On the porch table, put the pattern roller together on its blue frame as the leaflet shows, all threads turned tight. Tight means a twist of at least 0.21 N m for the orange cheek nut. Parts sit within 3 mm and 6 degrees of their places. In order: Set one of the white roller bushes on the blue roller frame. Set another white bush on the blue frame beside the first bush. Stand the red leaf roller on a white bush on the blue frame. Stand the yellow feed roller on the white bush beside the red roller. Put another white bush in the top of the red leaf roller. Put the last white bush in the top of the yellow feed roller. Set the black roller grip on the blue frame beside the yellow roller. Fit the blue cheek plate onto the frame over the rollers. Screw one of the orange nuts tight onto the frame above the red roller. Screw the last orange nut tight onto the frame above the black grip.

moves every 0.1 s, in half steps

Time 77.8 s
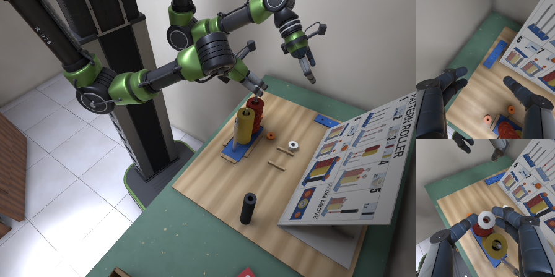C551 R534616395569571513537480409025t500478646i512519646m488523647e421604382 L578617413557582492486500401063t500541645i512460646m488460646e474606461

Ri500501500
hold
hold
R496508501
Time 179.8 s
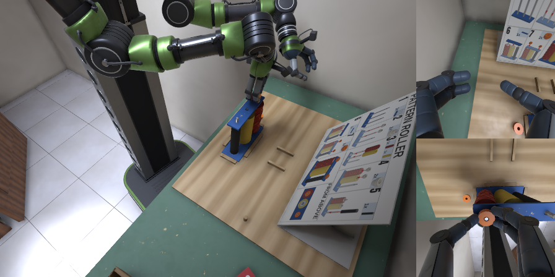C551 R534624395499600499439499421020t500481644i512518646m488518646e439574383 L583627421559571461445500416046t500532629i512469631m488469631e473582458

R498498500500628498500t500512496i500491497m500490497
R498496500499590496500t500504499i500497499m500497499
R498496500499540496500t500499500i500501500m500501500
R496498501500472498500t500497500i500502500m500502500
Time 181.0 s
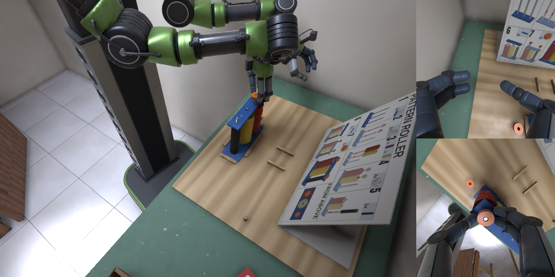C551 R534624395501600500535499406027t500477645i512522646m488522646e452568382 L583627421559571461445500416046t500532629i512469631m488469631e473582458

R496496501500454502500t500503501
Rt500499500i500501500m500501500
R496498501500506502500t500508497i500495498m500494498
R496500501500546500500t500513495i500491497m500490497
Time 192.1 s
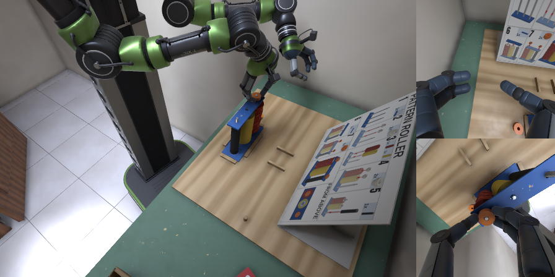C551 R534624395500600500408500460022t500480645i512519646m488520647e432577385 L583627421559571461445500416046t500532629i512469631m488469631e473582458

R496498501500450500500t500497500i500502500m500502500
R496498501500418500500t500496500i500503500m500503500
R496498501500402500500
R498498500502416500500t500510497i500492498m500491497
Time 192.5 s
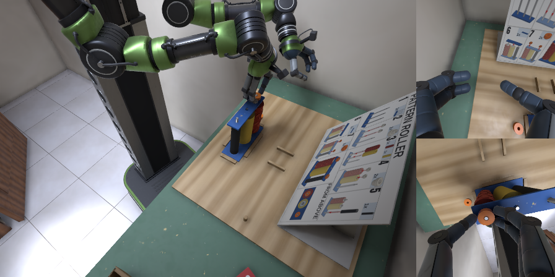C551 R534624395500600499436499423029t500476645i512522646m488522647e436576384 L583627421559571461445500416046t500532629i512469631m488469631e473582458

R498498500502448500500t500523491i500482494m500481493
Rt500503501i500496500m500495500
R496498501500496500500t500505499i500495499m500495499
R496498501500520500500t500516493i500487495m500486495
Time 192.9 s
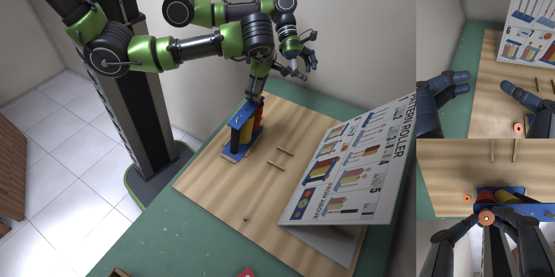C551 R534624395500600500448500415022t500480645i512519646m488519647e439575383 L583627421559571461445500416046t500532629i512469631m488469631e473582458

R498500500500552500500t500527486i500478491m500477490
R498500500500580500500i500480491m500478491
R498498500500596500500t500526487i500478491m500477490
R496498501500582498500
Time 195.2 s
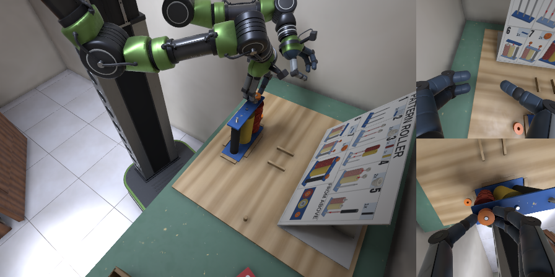C551 R534624395500600499436499423025t500478644i512521646m488521646e437575384 L583627421559571461445500416046t500532629i512469631m488469631e473582458

Rt500525489i500479492m500479492
Rt500527487i500477491m500478491
R496496501500504500500
R496496501500534500500
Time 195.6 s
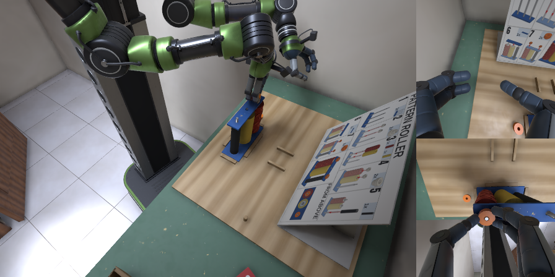C551 R534624395500600500448499415019t500481644i512518646m488518645e439575383 L583627421559571461445500416046t500532629i512469631m488469631e473582458

R498498500500568500500
R498498498500590498500
R498496498500594498500
R498496500500566498500
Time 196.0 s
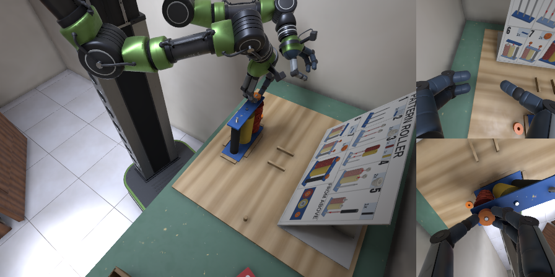C551 R534624395499600500416499446019t500481644i512517646m488517645e433577385 L583627421559571461445500416046t500532629i512469631m488469631e473582458

R498496500500536498500
R498496500500512498500
hold
hold
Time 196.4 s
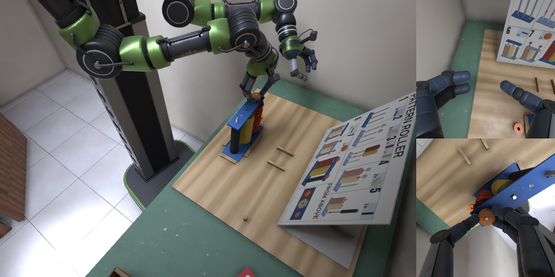C551 R534624395500600500408499460019t500481644i512518646m488518645e432577385 L583627421559571461445500416046t500532629i512469631m488469631e473582458

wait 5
Rt500513495i500489496m500489496
R498494498500496500500t500499500i500499500m500499500
R498496500500466500500t500499500i500501500m500501500
R498496500500434500500t500498500i500502500m500502500
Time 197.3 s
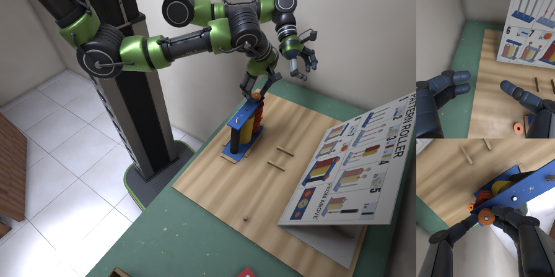C551 R534624395499600499413499450023t500479644i512520646m488519646e433577385 L582627421559571461445500416046t500532629i512469631m488469631e473582458

R496498501502408500500t500499500i500502500m500502500
R496498501502404500500t500502500i500496499m500497499
R498498500502430500500t500514495i500487496m500488496
Rt500524490i500479493m500480493
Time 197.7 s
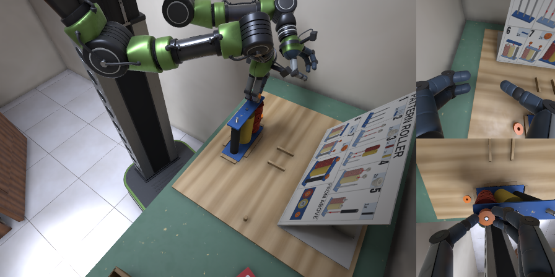C551 R534624395500600499447499415020t500481644i512518646m488519645e438575383 L583627421559571461445500416046t500532629i512469631m488469631e473582458

Rt500526487i500478491m500478491
R496498501500506500500m500478491
R496498501500536500500t500525488
R496498501500568500500
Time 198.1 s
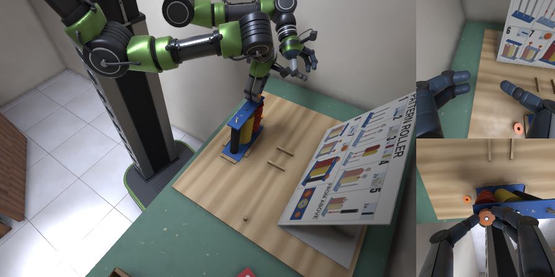C551 R534624395499600499439499421019t500482643i512517646m488518645e438575383 L583627421559571461445500416046t500532629i512469631m488469631e473582458

R498498498500590498500
R498498498500592498500
R498496500502566498500
R498498500502534498500
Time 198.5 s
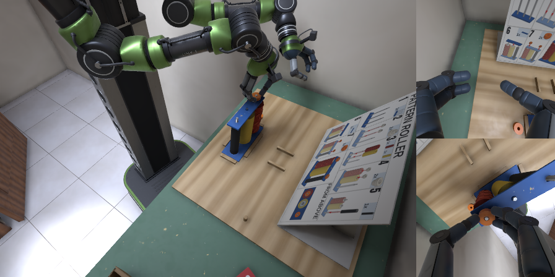C551 R534624395499600500410499457019t500482643i512517646m488518645e433577385 L582627421559571461445500416046t500532629i512469631m488469631e473582458

R498498500500512498500
hold
hold
hold
Rt500513495i500489496m500488496
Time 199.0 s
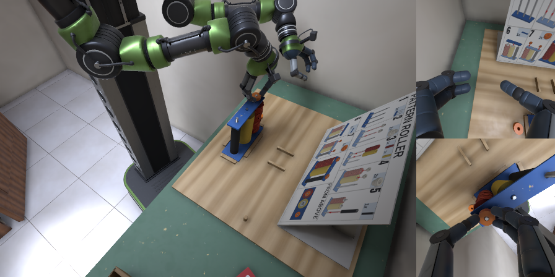C551 R534624395500600500408500460019t500482643i512517646m488518645e432577385 L583627421559571461445500416046t500532629i512469631m488469631e473582458

R496498501500496500500t500499500i500499500m500499500
R496498501500468500500t500499500i500501500m500501500
R496498501500434500500t500498500i500503500m500503500
R496498502502408500500t500499500
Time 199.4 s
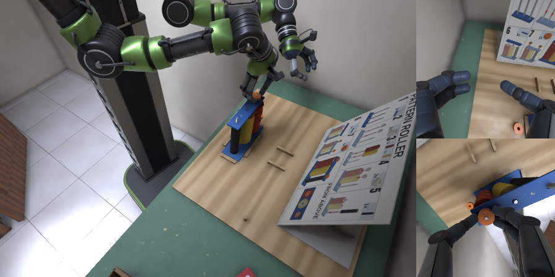C551 R534624395499600499420499440025t500478644i512520646m488520646e434577385 L583627421559571461445500416046t500532629i512469631m488469631e473582458

R498498500502404500500t500501501i500497500m500498500
R498498500502430500500t500513496i500487496m500488497
Rt500523490i500479492m500480493
Rt500526487i500478491m500479491
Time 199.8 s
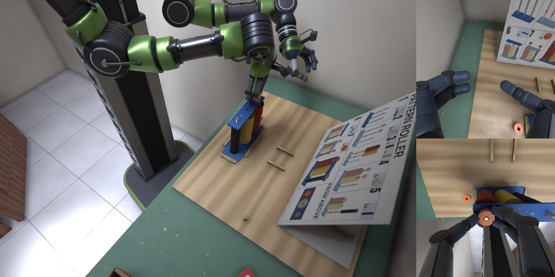C551 R534624395500600500448499414019t500481643i512517645m488518645e439575383 L583627421559571461445500416046t500532629i512469631m488469631e473582458

R496496501500506500500m500479491
R498496500500536500500
R498496500500568500500
R498496500500590498500
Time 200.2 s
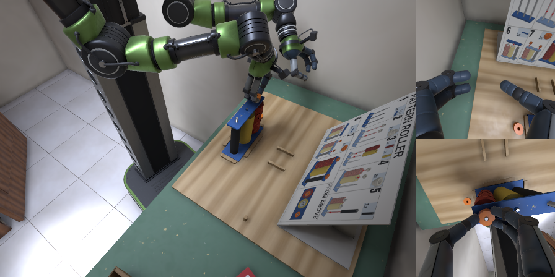C551 R534624395499600499429499430019t500481643i512517645m488518645e437575384 L583627421559571461445500416046t500532629i512469631m488469631e473582458

R498496500500592498500
R498496500501566496500
hold
R498496500500512498500
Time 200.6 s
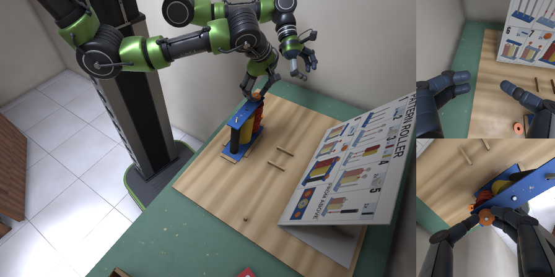C551 R534624395500600500409500459019t500481643i512517645m488518645e432577385 L583627421559571461445500416046t500532629i512469631m488469631e473582458

hold
hold
hold
R496496501500502498500t500513495i500489496m500489496
R496496501500498500500t500501500i500499500m500499500
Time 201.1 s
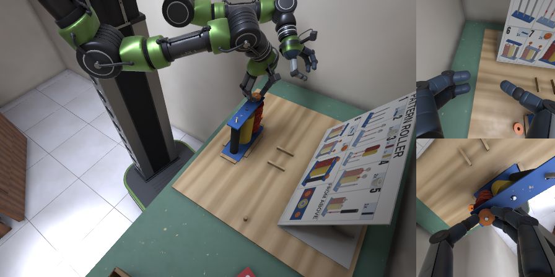C551 R534624395500600500409500459019t500481643i512517645m488518645e432577385 L583627421559571461445500416046t500532629i512469631m488469631e473582458

R496498502500468500500t500499500i500501500m500501500
R496498502500434500500t500498500i500502500m500502500
R496498502502408500500
R496498501502404500500t500501500i500497499m500498500
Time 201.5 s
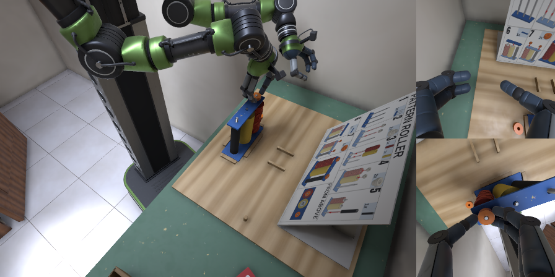C551 R534624395500600499425499433025t500478644i512520646m488520646e435576384 L583627421559571461445500416046t500532629i512469631m488469631e473582458

R498498500502432500500t500513496i500488496m500489497
Rt500523490i500479492m500481493
Rt500526488i500478491m500479492
R498498500500504500500i500478491
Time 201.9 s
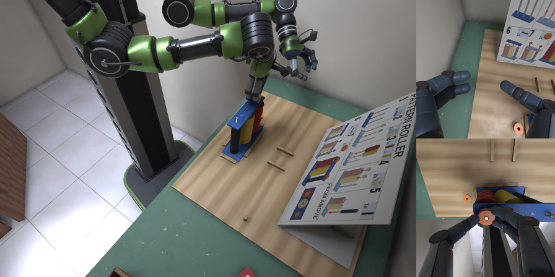C551 R534624395500600500448500415019t500481643i512518645m488518645e439575383 L583627421559571461445500416046t500532629i512469631m488469631e473582458

R498498500500534500500
R498498500500566500500m500480492
R498498498500590498500
R498498498500594498500
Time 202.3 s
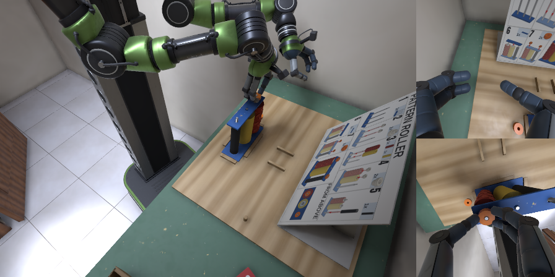C551 R534624395499600499425499434019t500481643i512517645m488518645e435576384 L583627421559571461445500416046t500532629i512469631m488469631e473582458

R498498500500568498500
R498498500502536498500
hold
hold
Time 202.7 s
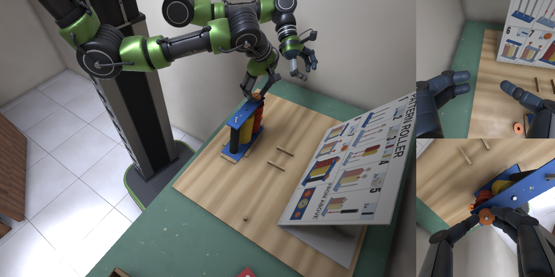C551 R534624395500600500409500459019t500481643i512517645m488518646e432577385 L583627421559571461445500416046t500532629i512469631m488469631e473582458

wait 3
R496498501
Rm500478491
R496500501
hold
hold
R496500501500504500500t500513495i500489496m500489496
R496498502500498500500t500501500i500499500m500499500
R496500502500470500500t500499500i500501500m500501500
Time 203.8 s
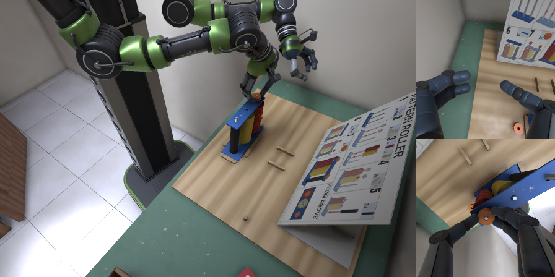C551 R534624395500600500410500457021t500480644i512518646m488519646e432577385 L583627421559571461445500416046t500532629i512469631m488469631e473582458

R496500502500436500500t500498500i500502500m500502500
R496500501500410500500
R496498501500404498500t500501501i500498500m500498500
R498496500502432498500t500513497i500489497m500489497
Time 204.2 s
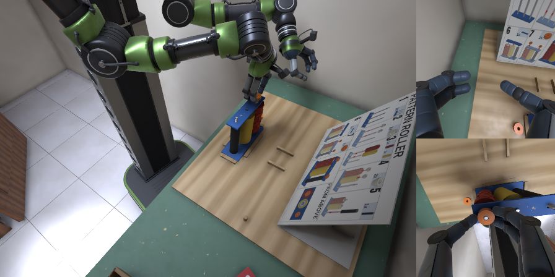C551 R534624395500600499441499419024t500478644i512520646m488519646e437575384 L583627421559571461445500416046t500532629i512469631m488469631e473582458

Rt500524491i500480493m500480493
Rt500522490m500482493
R498498500500504500500t500522490i500480492m500482493
R498498500500534500500t500524488i500478491m500480492
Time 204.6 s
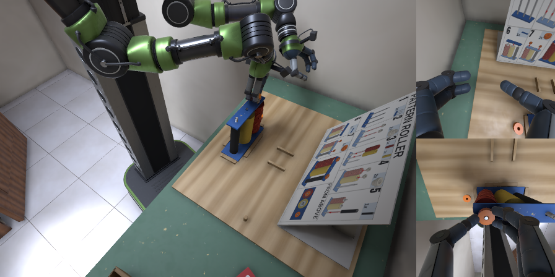C551 R534624395500600500446500416019t500481644i512518646m488517645e438575383 L583627421559571461445500416046t500532629i512469631m488469631e473582458

R498498500500566500500t500525487i500477490m500479491
R498498498500590500500
R498496498500594498500t500525488
R498498498500568498500i500475490m500484494
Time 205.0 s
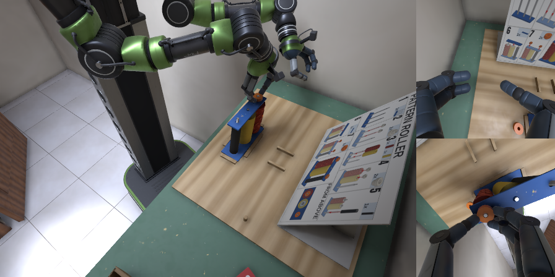C551 R534624396499600500413499451012t500483643i512520646m488505641e434577385 L583627421559571461445500416046t500532629i512469631m488469631e473582458

R498498498500536498500t500525488i500473489m500492497
Ri500470487m500505504
Rt500521490i500470487m500509505
Rt500520491i500473489
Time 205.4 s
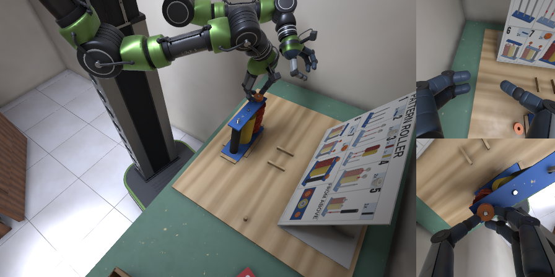C551 R535624396500600500409500459012t500484643i512521647m488506643e433577385 L583627421559571461445500416046t500532629i512469631m488469631e473582458

Rt500518492i500475490m500495497
Rt500516493i500478491m500493496
Rt500507498i500489497m500497499
Rt500499500i500500501m500505502
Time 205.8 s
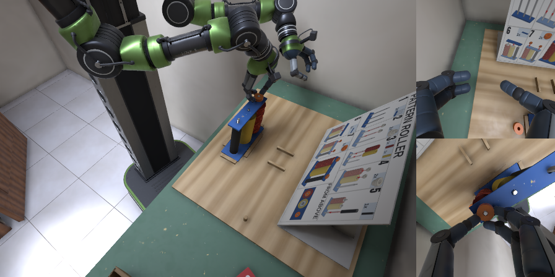C551 R535624396500600500409500459012t500482643i512521647m488503641e432577385 L583627421559571461445500416046t500532629i512469631m488469631e473582458

Rt500499500i500502500m500507503
Rt500498499i500503500m500507502
Rt500498499i500505499m500506501
Rt500494500i500507500m500515502
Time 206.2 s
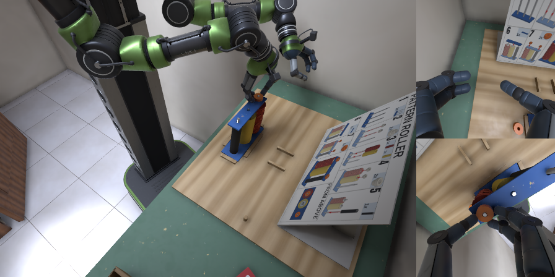C551 R534624395500600500409500460022t500478643i512524647m488511644e432577385 L583627421559571461445500416046t500532629i512469631m488469631e473582458

Rt500492502i500505500m500515503
Rt500492502i500502500m500515502
Rt500498502m500511502
Rm500505501
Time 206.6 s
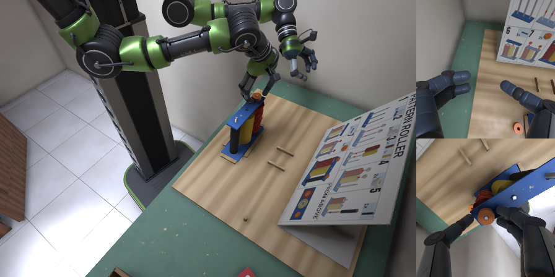C551 R534624395500600500409500460039t500471645i512527647m488528647e432577385 L583627421559571461445500416046t500532629i512469631m488469631e473582458

Rm500501500
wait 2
R496492501500492500500m500499500
R496484501500482500500
R496474501500470500500
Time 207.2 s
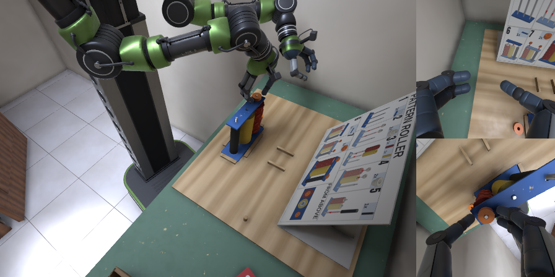C551 R534623395500600500410500456038t500472646i512527647m488527646e433577385 L583627421559571461445500416046t500532629i512469631m488469631e473582458

R496468499500460500500
R487464494498456498500
R474466485495460495500
R441476465486472488500
